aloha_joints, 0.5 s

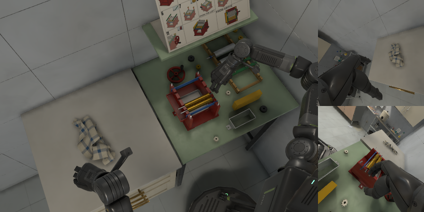R joints 49 87 -52 87 122 -73 -71, 375 -478 153, -2 -2 -100, 43 90 -2, 41, tips 15 19 124, 24 75 125, 7 75 125, -10 40 66, -21 39 60. L joints 89 22 -47 76 49 -102 36, 596 152 387, 0 0 -100, -100 0 0, 96, tips 15 12 123, 21 -106 124, 4 -106 125, -13 -107 122, -28 -104 102. Torso joints 381. Base. Camera 310 200 1329, 22 -36 -91, -89 -45 -3
[1.556, 0.379, -0.826, 1.319, 0.851, -1.786, 0.623, 1.00, 0.015, 0.012, 0.123, 0.021, -0.106, 0.124, 0.004, -0.106, 0.125, -0.013, -0.107, 0.122, -0.028, -0.104, 0.102, 0.854, 1.517, -0.906, 1.517, 2.124, -1.280, -1.235, 0.43, 0.015, 0.019, 0.124, 0.024, 0.075, 0.125, 0.007, 0.075, 0.125, -0.010, 0.040, 0.066, -0.021, 0.039, 0.060, 0.381, 0.000, 0.000, 0.000]

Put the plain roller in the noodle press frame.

[1.556, 0.379, -0.826, 1.318, 0.850, -1.786, 0.622, 1.00, 0.015, 0.012, 0.123, 0.021, -0.106, 0.124, 0.004, -0.106, 0.125, -0.013, -0.107, 0.122, -0.028, -0.104, 0.102, 0.746, 1.624, -0.980, 1.390, 2.205, -0.918, -0.999, 0.43, 0.015, 0.019, 0.124, 0.024, 0.075, 0.125, 0.007, 0.075, 0.125, -0.010, 0.041, 0.066, -0.021, 0.039, 0.060, 0.381, 0.000, 0.000, 0.000]
